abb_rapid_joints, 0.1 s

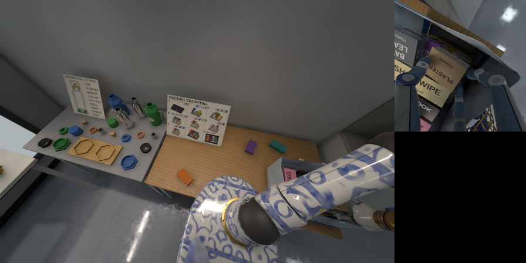R joints 46 49 -43 103 60 53 59, 213 -455 146, 22 1 -98, -98 1 -22, 63, tips 0 -72 149, 20 11 146, -21 9 146. Torso joints 574. Base. Camera 9 169 847, 55 14 -82, 26 -97 0
MoveAbsJ [46.1,49.1,-43.3,103.2,60.0,53.0,58.5], vmax, fine, tool0;
g_MoveTo 62.5;
Set_thumb [0.0,-72.0,149.4];
Set_index [19.8,11.4,146.4];
Set_middle [-21.1,9.0,146.3];
Set_torso [574.0];
Set_base [0.0,0.0,0.0];

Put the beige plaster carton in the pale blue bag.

MoveAbsJ [45.7,49.2,-43.2,103.0,60.1,52.9,59.1], vmax, fine, tool0;
g_MoveTo 57.2;
Set_thumb [0.0,-71.1,149.8];
Set_index [20.0,11.9,146.5];
Set_middle [-12.6,8.6,144.9];
Set_base [0.1,0.0,0.0];
